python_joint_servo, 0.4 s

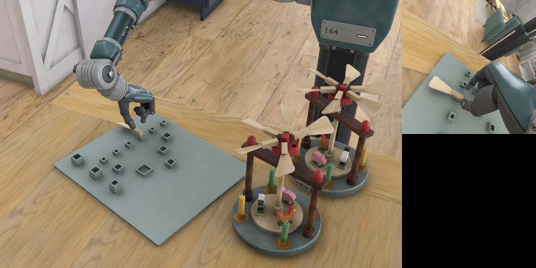R joints 101 67 -127 75 -61 99 18, 401 -443 64, 2 8 -100, -95 32 1, 10, tips 15 29 125, 15 65 125, 6 43 74, -10 40 66, -22 39 60. Torso joints 639. Base. Camera 1322 143 869, -72 -32 -62, -40 92 0
arm.servo_j([1.763, 1.172, -2.217, 1.303, -1.066, 1.732, 0.323])
arm.gripper.move(0.010)
arm.move_thumb(0.015, 0.029, 0.125)
arm.move_index(0.015, 0.065, 0.125)
arm.move_middle(0.006, 0.043, 0.074)
arm.move_ring(-0.010, 0.040, 0.066)
arm.move_little(-0.022, 0.039, 0.060)
torso.move(0.639)
base.move(0.000, 0.000, 0.000)

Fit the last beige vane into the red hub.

arm.servo_j([1.745, 1.166, -2.217, 1.300, -1.064, 1.715, 0.318])
arm.move_index(0.015, 0.064, 0.125)
arm.move_middle(0.006, 0.044, 0.074)
arm.move_little(-0.021, 0.039, 0.060)
